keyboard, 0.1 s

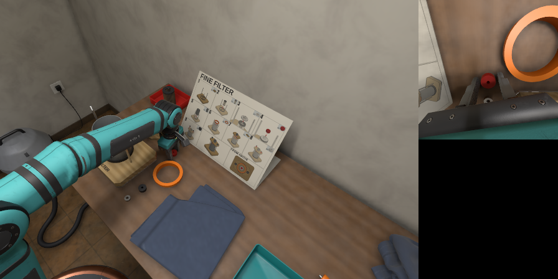R -138 819 618, 0 100 0, -48 0 -88, 40. Base. Camera 1654, 1 76 65, 100 -1 0

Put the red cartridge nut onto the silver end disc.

> x40
